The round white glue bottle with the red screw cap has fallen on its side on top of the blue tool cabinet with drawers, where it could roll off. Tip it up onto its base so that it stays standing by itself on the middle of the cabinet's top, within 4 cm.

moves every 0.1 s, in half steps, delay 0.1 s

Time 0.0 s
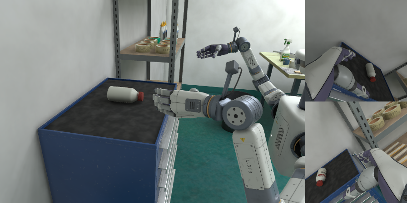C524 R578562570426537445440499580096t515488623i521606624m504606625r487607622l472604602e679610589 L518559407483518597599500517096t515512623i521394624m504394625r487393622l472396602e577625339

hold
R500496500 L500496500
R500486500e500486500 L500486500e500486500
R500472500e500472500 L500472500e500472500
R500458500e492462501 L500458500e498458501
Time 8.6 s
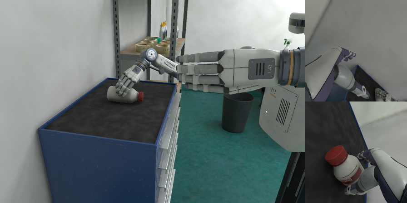C524 R467599504449586498481486403085t515500625i521599626m504600625r488599622l472594607e564594548 L527524363453518586588500548096t515512623i521394624m504394625r487393622l472396602e605590317

Rt500502499i500495500m500495500r500495500l501493502
Rt500504500i500495500m500495500r500495500l501497501
Rt500504500m500495500r500495500l500498501
Rt500505500i500495500m500495500r500495500l500492501
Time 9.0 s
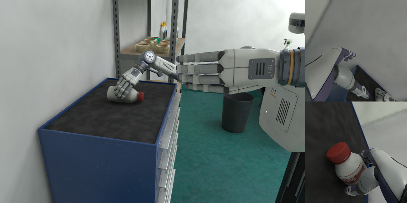C524 R466601504449586498481486403077t515502624i521593625m504594625r488593622l473592608e564595547 L527524363453518586588500548096t515512623i521394624m504394625r487393622l472396602e605590317

R500500500i500495500m500495500r500495500
Rt500504500i500495500m500495500r500495500l500492501
Rt500499500i500499500m500495500r500495500l500495500
Rt500512500i500494500m500498500l500503500
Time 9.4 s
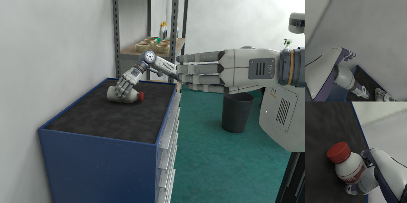C524 R466601504449586498481486403069t515504624i521588625m504589625r488587622l472583609e564595547 L527524363453518586588500548096t515512623i521394624m504394625r487393622l472396602e605590317

Rt501529498i500487500m500495500r500498500
Rt502543492i500479499m500491499r500495500
Ri499479498m500490498
Rt502540490i499476497m500486498r500494500l500498500
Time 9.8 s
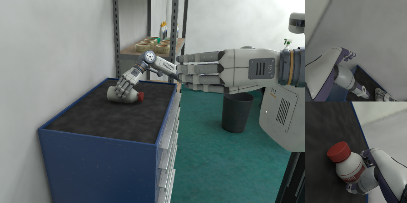C524 R466601504449586498481486403063t516510625i521587626m504589625r487586622l472586609e564595547 L527524363453518586588500548096t515512623i521394624m504394625r487393622l472396602e605590317

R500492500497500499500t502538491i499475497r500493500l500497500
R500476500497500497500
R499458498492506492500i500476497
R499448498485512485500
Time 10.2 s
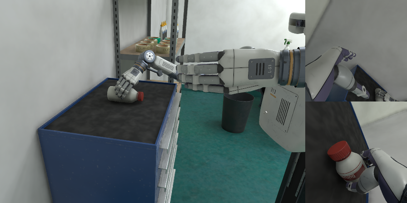C524 R466599504450587497481486403060t517511625i520586625m504587625r487585622l473584609e563594547 L527524363453518586588500548096t515512623i521394624m504394625r487393622l472396602e605590317

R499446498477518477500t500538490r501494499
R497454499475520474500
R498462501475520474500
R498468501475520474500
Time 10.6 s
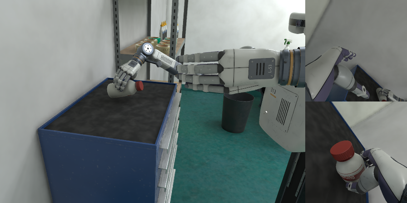C524 R466590504462592490468477408059t516512625i521586625m504586625r488581621l472583609e560588544 L527524363453518586588500548096t515512623i521394624m504394625r487393622l472396602e605590317

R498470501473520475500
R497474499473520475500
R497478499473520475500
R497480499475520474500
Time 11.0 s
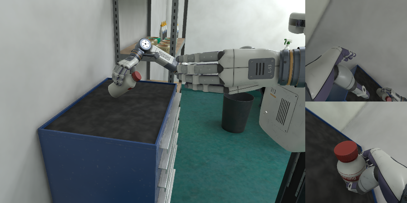C524 R466584503479595476449468420059t516512625i521586625m504586625r488581621l472583609e558583540 L527524363453518586588500548096t515512623i521394624m504394625r487393622l472396602e605590317

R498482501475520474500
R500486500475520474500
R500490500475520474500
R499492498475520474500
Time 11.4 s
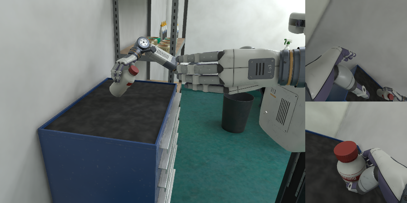C524 R466582503492592461433466434059t515512625i521586625m504586625r488581621l472583609e557582539 L527524363453518586588500548096t515512623i521394624m504394625r487393622l472396602e605590317

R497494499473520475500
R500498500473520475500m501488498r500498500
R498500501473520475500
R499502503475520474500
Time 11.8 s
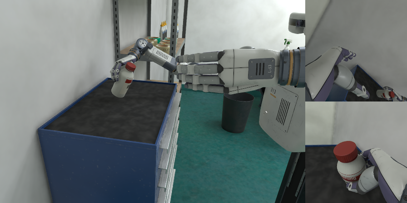C524 R466581502502584446419470450059t515512625i521586625m504586625r488581621l472583609e557583540 L527524363453518586588500548096t515512623i521394624m504394625r487393622l472396602e605590317

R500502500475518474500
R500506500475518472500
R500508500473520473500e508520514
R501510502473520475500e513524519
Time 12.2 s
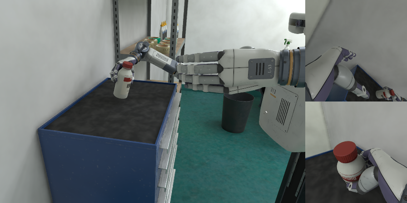C524 R466581501509572431408479466059t515512625i521586625m504587625r488581621l472583609e558587541 L527524363453518586588500548096t515512623i521394624m504394625r487393622l472396602e605590317

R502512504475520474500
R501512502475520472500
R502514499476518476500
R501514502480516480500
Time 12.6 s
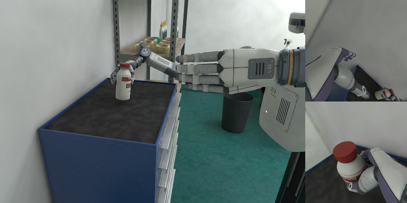C524 R466584501510557418402493482059t514512625i521586625m504587625r488581621l472583609e561592544 L527524363453518586588500548096t515512623i521394624m504394625r487393622l472396602e605590317

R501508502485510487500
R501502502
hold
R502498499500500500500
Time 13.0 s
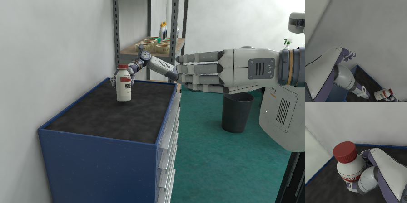C524 R466585501510549413401499489059t514512624i521586625m504587625r488581621l472583609e562595545 L527524363453518586588500548096t515512623i521394624m504394625r487393622l472396602e605590317

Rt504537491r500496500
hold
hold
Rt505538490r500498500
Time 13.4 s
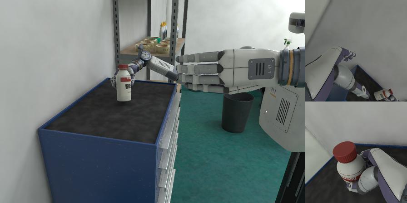C524 R466585501509549413401499489059t514512625i521586625m504587625r487581621l472583609e562595545 L527524363453518586588500548096t515512623i521394624m504394625r487393622l472396602e605590317

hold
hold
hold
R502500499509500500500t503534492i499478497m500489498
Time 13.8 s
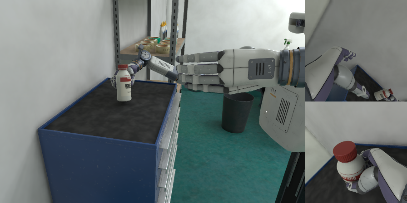C524 R466585501510549413401499489059t515512625i521586625m504587625r487581621l472583609e562595545 L527524363453518586588500548096t515512623i521394624m504394625r487393622l472396602e605590317

R502502499517500504500t503531494i499480498m500490499
R502506499527500506500t503529495i499481498m500491499
R502510499531500506500t502527495i500482498r500499500
R503512501524500505500t502527495
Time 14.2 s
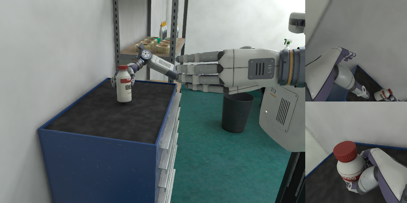C524 R467586501509558419401499489060t515511625i520586625m504587625r487581621l472583609e562593545 L527524363453518586588500548096t515512623i521394624m504394625r487393622l472396602e605590317

R503512501514500502500t502526496i500483499m501492499
R501514502
R499510503t502525496
Ri499484499
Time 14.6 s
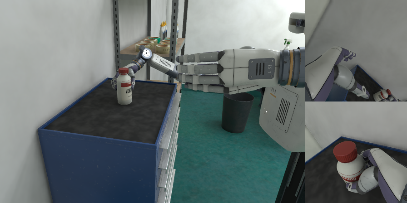C524 R467590501507567426401498488061t515510625i521586626m504587625r487581621l472583609e562593546 L527524363453518586588500548096t515512623i521394624m504394625r487393622l472396602e605590317

Rm500493499
hold
hold
R500504500t500513499i500492500m500496500r501500500
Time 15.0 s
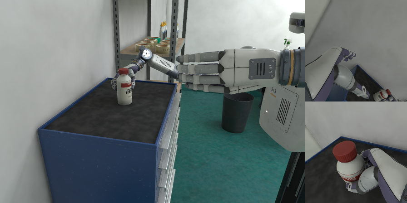C524 R467590502507567426401498488061t516510625i521586625m504587625r487581621l472583609e562593546 L527524363453518586588500548096t515512623i521394624m504394625r487393622l472396602e605590317

Rt499500500i500499500m501500500r500500501
Rt500498500i500502500m500502500r500502500l500502500
Rt500497500i500504500m500504500r499504500l500503500
Rt500489500i500511500m500510500r500514500l500512497
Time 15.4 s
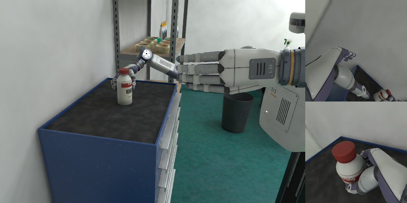C524 R467590502507567426401498488066t516507625i521588625m505588625r487582622l472585609e562593546 L527524363453518586588500548096t515512623i521394624m504394625r487393622l472396602e605590317

Rt499483499i500513500m500515500r500517500l500514496
Rt499487499i500509500m500508500
Rt499496500i500502500l500505498
R501492506t500495499i500505499m500505500r500508500l500506497
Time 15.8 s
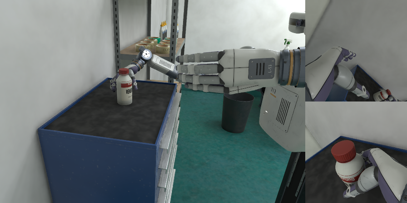C524 R467591502507567426401498488094t515492624i521601626m504601626r487599622l472599605e562593546 L527524363453518586588500548096t515512623i521394624m504394625r487393622l472396602e605590317

R499482518t500496499
R497466538r500506500
R496450556
R501436567
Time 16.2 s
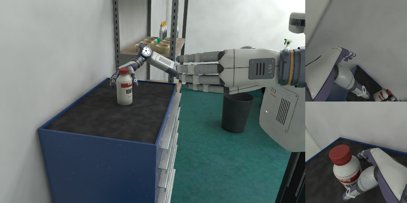C524 R466586507507567426401498488096t515488623i521606624m504606626r487607622l472604603e562590546 L527524363453518586588500548096t515512623i521394624m504394625r487393622l472396602e605590317

R510428572
R523426571
R540428566
R551440552
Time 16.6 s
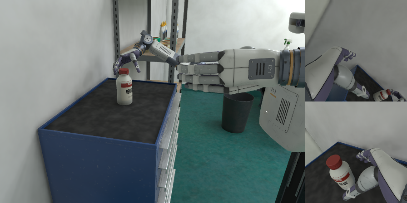C524 R470570522507567426401498488096t515488623i521606624m504606626r487607622l472604603e562577549 L527524363453518586588500548096t515512623i521394624m504394625r487393622l472396602e605590317

R553454536
R539474520
R518490507
R504498500
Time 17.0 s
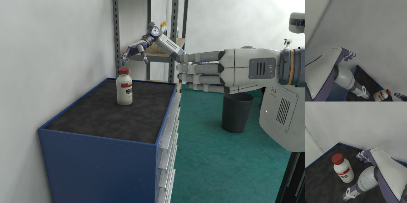C524 R478564527507567426401498489096t515488623i521606624m504606626r487607622l472604603e566578555 L527523363453518586588500548096t515512623i521394624m504394625r487393622l472396602e605590317

hold
hold
hold
hold
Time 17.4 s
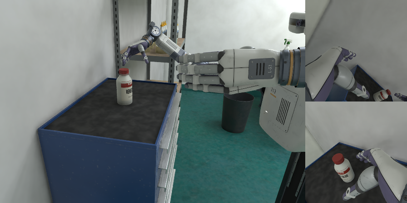C524 R478564527507567426401498488096t515488623i521606624m504606626r487607622l472604603e566578555 L527524363453518586588500548096t515512623i521394624m504394625r487393622l472396602e605590317

hold
hold
hold
hold
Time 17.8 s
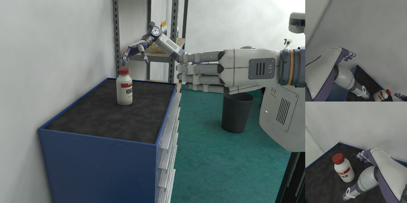C524 R478564527507567426401498488096t515488623i521606624m504606626r487607622l472604603e566578555 L527524363453518586588500548096t515512623i521394624m504394625r487393622l472396602e605590317

hold
hold
hold
hold
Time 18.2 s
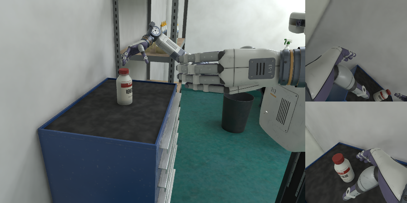C524 R478564527507567426401498488096t515488623i521606624m504606626r487607622l472604603e566578555 L527524363453518586588500548096t515512623i521394624m504394625r487393622l472396602e605590317

done
